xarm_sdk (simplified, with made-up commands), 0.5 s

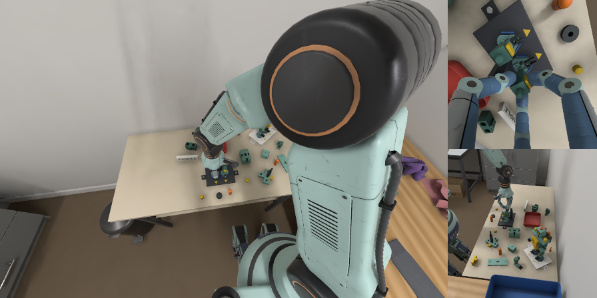R 321 229 91, 2 -1 -100, -57 82 -2, 19, tips 0 -18 146, 15 8 145, -16 9 146. Base. Camera 43 206 705, 53 -3 -85, -6 -100 0
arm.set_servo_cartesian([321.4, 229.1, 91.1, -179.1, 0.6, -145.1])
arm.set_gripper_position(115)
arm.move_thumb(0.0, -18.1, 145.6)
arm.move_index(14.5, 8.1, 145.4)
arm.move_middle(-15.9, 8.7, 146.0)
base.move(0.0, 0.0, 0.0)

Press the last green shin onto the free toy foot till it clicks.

arm.set_servo_cartesian([321.4, 229.6, 82.5, -179.2, 0.7, -145.1])
arm.set_gripper_position(27)
arm.move_thumb(0.0, -10.4, 142.0)
arm.move_index(8.4, 4.3, 142.4)
arm.move_middle(-6.8, 0.9, 141.0)
